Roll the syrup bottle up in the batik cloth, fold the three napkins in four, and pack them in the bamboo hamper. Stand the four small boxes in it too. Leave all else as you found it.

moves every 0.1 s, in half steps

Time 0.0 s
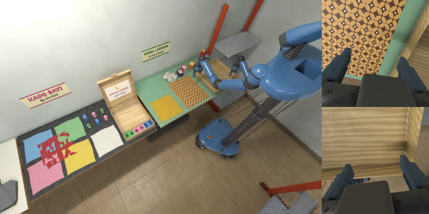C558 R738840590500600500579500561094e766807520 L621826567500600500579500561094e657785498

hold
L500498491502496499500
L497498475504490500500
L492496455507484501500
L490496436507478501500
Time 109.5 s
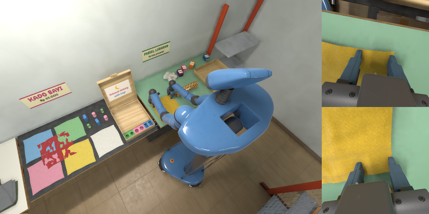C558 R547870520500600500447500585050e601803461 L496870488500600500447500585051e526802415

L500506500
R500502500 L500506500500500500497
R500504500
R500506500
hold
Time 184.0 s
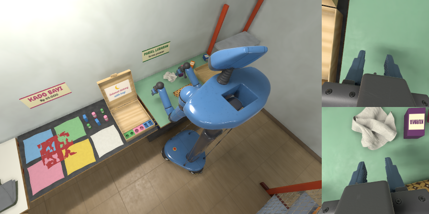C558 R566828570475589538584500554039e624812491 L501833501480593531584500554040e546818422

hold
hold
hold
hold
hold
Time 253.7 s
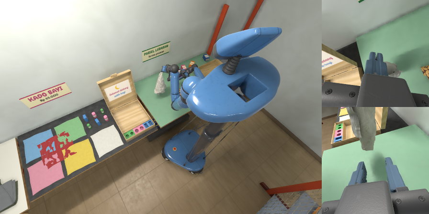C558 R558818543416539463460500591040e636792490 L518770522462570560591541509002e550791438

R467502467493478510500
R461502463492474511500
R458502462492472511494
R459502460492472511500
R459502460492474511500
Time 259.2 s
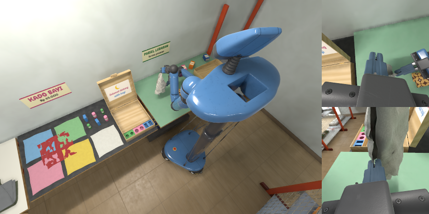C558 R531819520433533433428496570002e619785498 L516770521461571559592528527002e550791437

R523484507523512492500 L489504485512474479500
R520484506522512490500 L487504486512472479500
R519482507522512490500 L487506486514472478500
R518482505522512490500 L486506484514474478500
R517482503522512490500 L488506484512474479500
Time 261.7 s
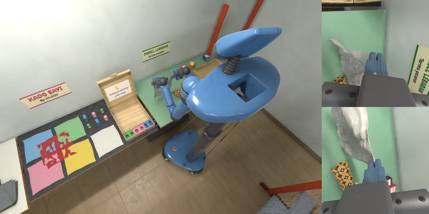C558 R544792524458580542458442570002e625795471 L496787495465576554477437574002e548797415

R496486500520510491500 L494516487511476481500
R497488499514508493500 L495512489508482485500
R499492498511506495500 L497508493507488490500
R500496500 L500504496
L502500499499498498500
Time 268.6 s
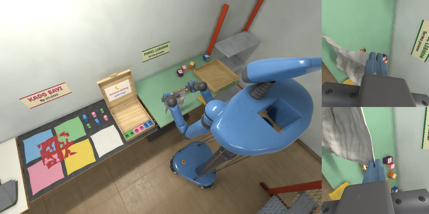C558 R572777481464573558462431562002e644792428 L521777450483570569483429568002e569796374

hold
hold
hold
hold
hold
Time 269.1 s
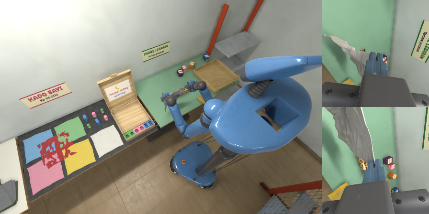C558 R572777482464573558462432562002e644792429 L521777451483571569483429568002e568796374

hold
hold
hold
hold
hold
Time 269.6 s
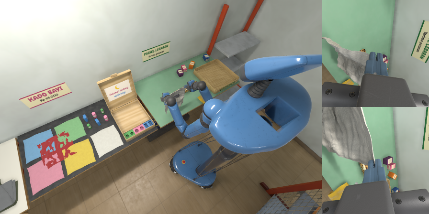C558 R571778483464573558462432562002e644792428 L520778451483571569483429569002e569796374

R503500496 L503500496
R501510497e500512500 L501510497e500512500
R500526500e500528500 L500526500e498528501
R501540502e502540499 L500540500e500540500
R499550503e505544497 L498550501e505544496
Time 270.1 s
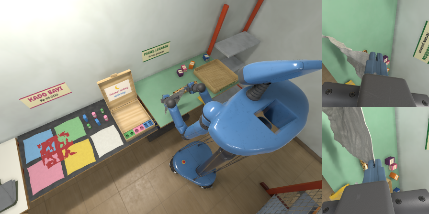C558 R572785482464573558462432562002e645798428 L521785451483571569483429568002e569802374

R500552500e505544497 L498552501e506544495
R502544499e504542498 L502546499e503542496
R502538499e500540500 L502538499e500540500
R502536499e498540501 L501536497e498540501
R500538500e498540501 L499536498e498540501
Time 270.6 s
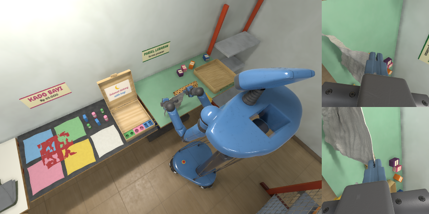C558 R572797482464573558462432562002e645810428 L521797451483571569483429568002e570813373

R500530500e495538503 L500530500e494538505
R500516500e491526504 L500516500e491526509
L500504500
hold
hold
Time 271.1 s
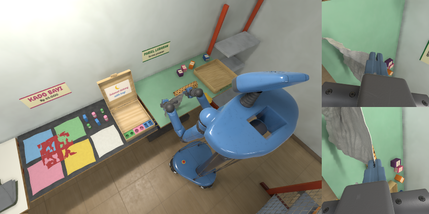C558 R571800482464573558462432562002e644815428 L521800451483571569483429568002e568819374

hold
hold
hold
hold
hold
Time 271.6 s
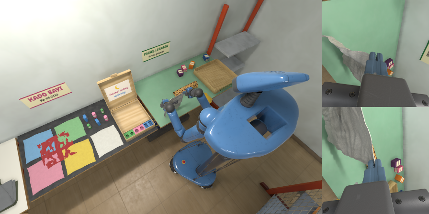C558 R571800482464573558462432562002e644815428 L521800451483571569483429569002e569819374

hold
hold
hold
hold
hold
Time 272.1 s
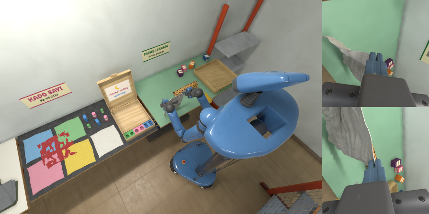C558 R572800482464573558462432562002e644815428 L521800451483571569483429568002e569819374

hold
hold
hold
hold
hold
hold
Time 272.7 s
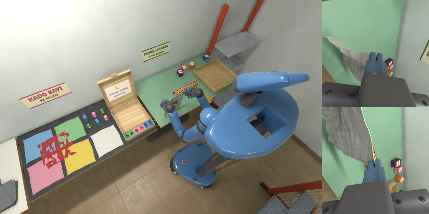C558 R572800482464573558462432562002e644815428 L521800451483571569483429568002e569819374

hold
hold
R501508502 L500508500497500499500
R499518503497500499500 L499518503495500498500
R496528506495500498500 L496530506493500499500
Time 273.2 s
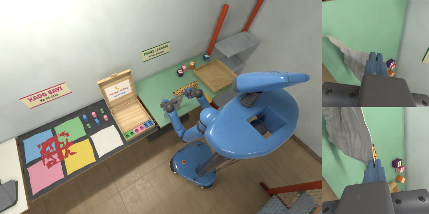C558 R571803483464574557461433563002e645815428 L520803451483573567482431570002e569819374

R494534511494500496500 L493536510488500499500
R491536518493498494500 L491536513488500497500
R487534519491498495500 L488534517488500497500
R485532525490500493500 L484532523488500497500
R482530528490500493500 L482530528488500497500
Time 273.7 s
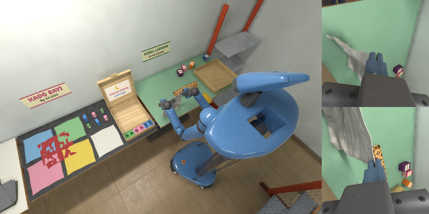C558 R568812488468580550457440568002e644815431 L517813456486580558480440578002e567818377

R481528531490500493500 L481528531488500497500
R480526532490500493500 L480526532488500497500
R480526532490500493500 L480524532490500498500
R481526531491500495500 L480526532490500498500
R480524534494500496500 L480526532490500498500
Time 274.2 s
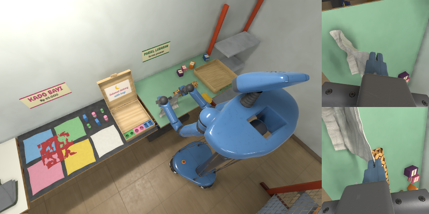C558 R562820497473586543454449573002e638811437 L512820465488586549479450584002e562815385

R480524534494500496500 L478524533493500499500
R479524534494500496500 L478524533493500499500
R480526534494500496500 L480524532493500499500
R481526531493500494500 L481526531493498499500
R482526528493500494500 L482528528493500499500
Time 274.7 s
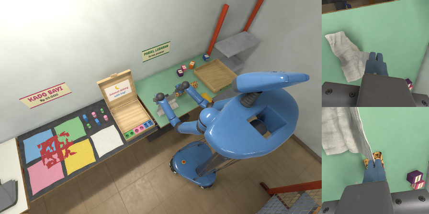C558 R557827506477590537452456576002e633806444 L506828474489590543478456587002e557811393

R484530523494500496500 L484530523493500499500
R488534517 L486530518495500498500
R492534515 L491534513
R494534511 L493534510501500502500
R496528506 L496528506
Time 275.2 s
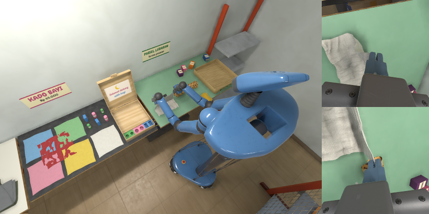C558 R554837511478591535452458577002e631804447 L503837479489591540478458588002e556809396

R499520503501500502500 L497520504503500501500
R501510502 L498510501
hold
hold
hold
R504504494503500501500 L503504496
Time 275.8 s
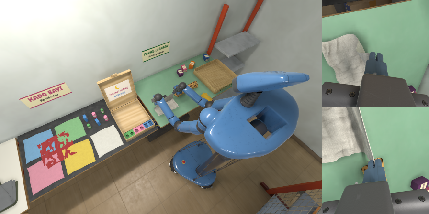C558 R554839511477590536452457577002e631804446 L503839479489590541478457588002e556809395

R506510489505500502500 L505510491504500500500
R508518483508500503500 L509518487510500502500
R511522477510500507500 L511522481511500504500
R513526472512500507500 L515526480512500503500
R513526472512500507500 L515526480515500504500
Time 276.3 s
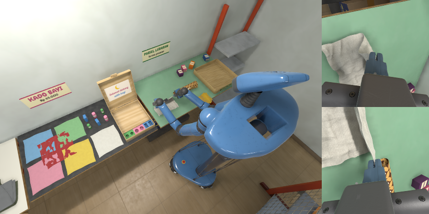C558 R556845505473586544454448572002e638810440 L506845475488586550479449583002e561814387

R514526474513500509500 L515526480515500504500
R514528474513500509500 L513526481515500504500
R516528473515500508500 L513528481516500506500
R515528471516500510500 L514528478518500505500
R515528471516500510500 L514526478518500505500
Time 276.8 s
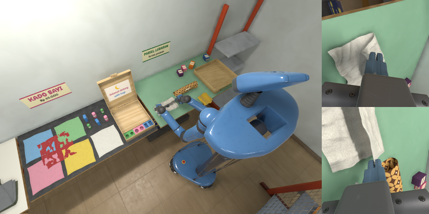C558 R560853498466576555459435564002e650817430 L509852469484577562481436574002e570819375

R514526474513500509500 L513524481515500504500
R514526474513500509500 L513526481515500504500
R514528474513500509500 L513526481518500505500
R516528473513500509500 L515528480518500505500
R516526473513500509500 L515528480515500504500
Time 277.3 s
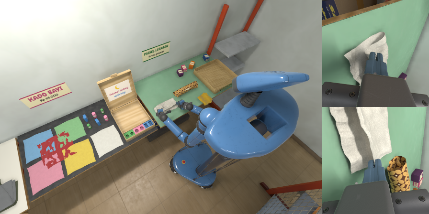C558 R564860490460565564465424556002e661820423 L513860464481566573484425564002e579821364

R516526473512500507500 L514526478512500503500
R513524476511498506500 L513524481512500503500
R510518484509500505500 L509518487511500504500
R507514488506500504500 L507512490508500503500
R504508494504500503500 L504508494
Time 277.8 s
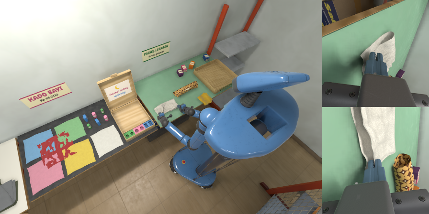C558 R567865485457558569469419549002e667821419 L515865460480558579486419557002e585822359

R501502497
hold
hold
L501498502500506500500
L503498501498512501500
L502498499496520500500
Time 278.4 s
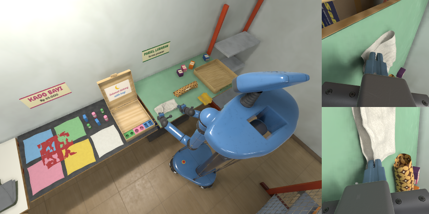C558 R567865485457558569469418549002e668821419 L516865460482558579488419557002e584822359

L502500499494526501500
L502500499492530502500
L504500498491532500500
L504498498491534500500
L503498496492534502500
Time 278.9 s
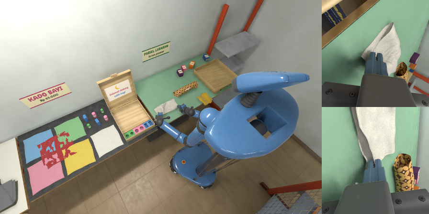C558 R567865485457558569469418549002e668821419 L516865459505564577506423564002e576821365

L503498496492534502500
L503498496491534500500
L501498497493530499500
L501500497494528501500
L501500497494522501500
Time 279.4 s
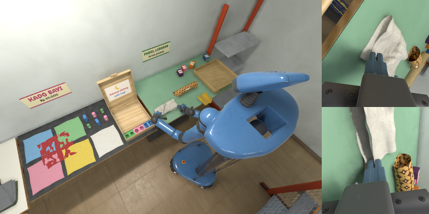C558 R567865485456558569469418549002e668821419 L517865459527569567526428564002e566819372

L501498497496516502500
L501498497498508501500
hold
hold
R501498502500500500516 L500498500500500500516
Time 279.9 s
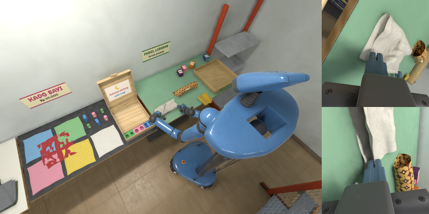C558 R567865485456558569469418549002e668821419 L517865458531570564531429563002e564818374

R500496504 L502496504
R498492505 L503492505
R498490505 L503492505
hold
L501498502
